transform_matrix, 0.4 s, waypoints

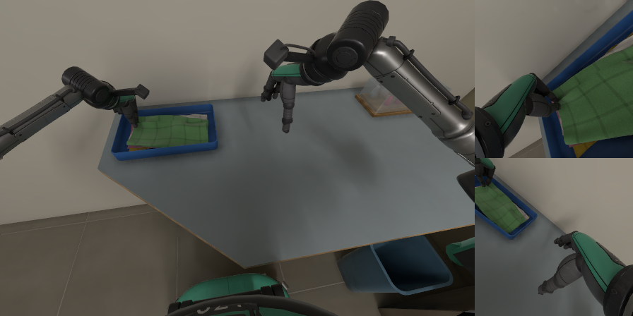R 476 -160 180, -1 8 -100, 99 16 0, 96, tips 15 -12 123, 21 104 125, 4 106 125, -13 106 122, -28 104 102. L 645 240 41, 0 7 -100, -100 3 0, 0, tips 15 -39 125, 16 -53 126, 6 -45 63, -10 -43 56, -22 -42 51. Base. Head -9 46. Camera 131 -12 471, 60 -10 -80, -15 -99 2
right matrix: -0.155 0.988 -0.008 0.476 0.985 0.155 0.079 -0.160 0.079 0.004 -0.997 0.180; gripper: 0.096; thumb: 0.015 -0.012 0.123; index: 0.021 0.104 0.125; middle: 0.004 0.106 0.125; ring: -0.013 0.106 0.122; little: -0.028 0.104 0.102
left matrix: -0.027 -1.000 0.003 0.645 -0.997 0.027 0.068 0.240 -0.068 -0.001 -0.998 0.041; gripper: 0.000; thumb: 0.015 -0.039 0.125; index: 0.016 -0.053 0.126; middle: 0.006 -0.045 0.063; ring: -0.010 -0.043 0.056; little: -0.022 -0.042 0.051
base: 0.000 0.000 0.000
head: -0.150 0.801

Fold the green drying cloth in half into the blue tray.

right matrix: -0.155 0.988 -0.008 0.476 0.985 0.155 0.078 -0.160 0.079 0.004 -0.997 0.180; index: 0.021 0.106 0.124; ring: -0.013 0.107 0.122
left matrix: -0.029 -1.000 0.002 0.643 -0.997 0.029 0.065 0.240 -0.065 0.000 -0.998 0.040; thumb: 0.016 -0.055 0.120; index: 0.019 -0.038 0.121; ring: -0.010 -0.044 0.055; little: -0.021 -0.041 0.051
head: -0.153 0.801
